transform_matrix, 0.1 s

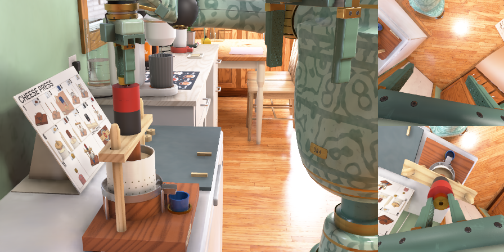R 553 -145 1176, 0 0 -100, -13 99 0, 29. L 450 325 1269, 0 0 -100, -9 100 0, 110. Base. Camera 809 796 1375, -37 -88 -31, -92 39 -1
right matrix: -0.992 -0.126 -0.001 0.553 -0.126 0.992 -0.002 -0.145 0.001 -0.002 -1.000 1.176; gripper: 0.029
left matrix: -0.996 -0.092 0.001 0.450 -0.092 0.996 -0.002 0.325 -0.001 -0.002 -1.000 1.269; gripper: 0.110
base: 0.000 0.000 0.000

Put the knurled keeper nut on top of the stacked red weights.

right matrix: -1.000 -0.021 -0.001 0.554 -0.021 1.000 -0.002 -0.145 0.001 -0.002 -1.000 1.175; gripper: 0.019
left matrix: -0.996 -0.092 0.001 0.450 -0.092 0.996 -0.001 0.325 -0.001 -0.001 -1.000 1.269
